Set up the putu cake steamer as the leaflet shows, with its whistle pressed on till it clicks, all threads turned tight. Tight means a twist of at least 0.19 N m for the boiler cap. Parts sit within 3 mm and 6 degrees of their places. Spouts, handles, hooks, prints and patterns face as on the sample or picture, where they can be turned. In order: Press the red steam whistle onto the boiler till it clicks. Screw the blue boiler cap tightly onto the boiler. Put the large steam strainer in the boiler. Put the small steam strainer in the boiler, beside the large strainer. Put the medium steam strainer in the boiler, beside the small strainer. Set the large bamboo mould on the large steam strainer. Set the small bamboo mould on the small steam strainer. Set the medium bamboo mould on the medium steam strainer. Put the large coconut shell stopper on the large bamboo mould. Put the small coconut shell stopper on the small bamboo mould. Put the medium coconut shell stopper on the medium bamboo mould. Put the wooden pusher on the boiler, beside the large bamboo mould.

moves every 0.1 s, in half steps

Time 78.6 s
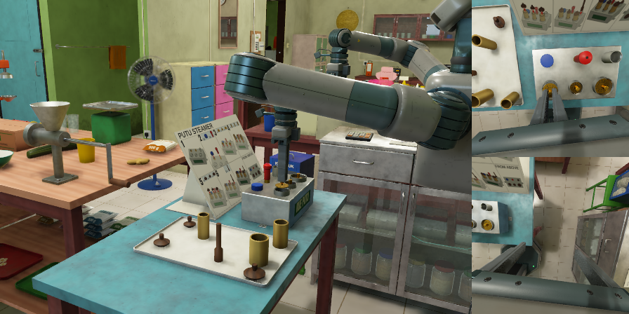C516 R599562663500600500553500585128e680509684 L538604560500600500536500593010e509519482

hold
hold
hold
L503504498
L504510499
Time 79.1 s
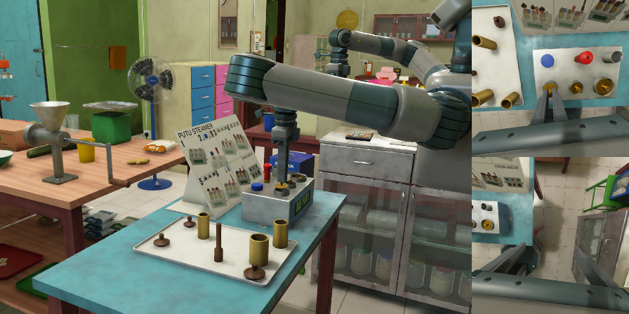C516 R599562663500600500553500585128e680509684 L538604560500600500536500593010e509519482

L504516499
L502522499
L500526497
L500526497
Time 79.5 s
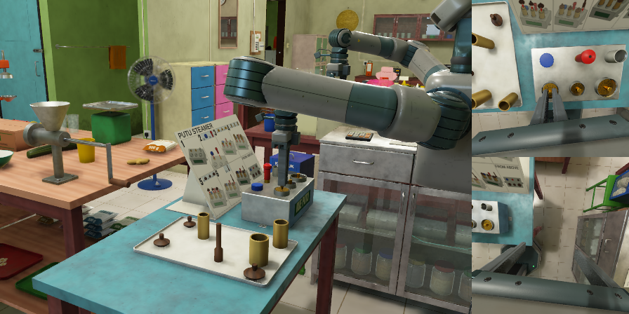C516 R599562663500600500553500585128e680509684 L538608560500600500536500593010e508522483

L500520497
hold
hold
hold
hold
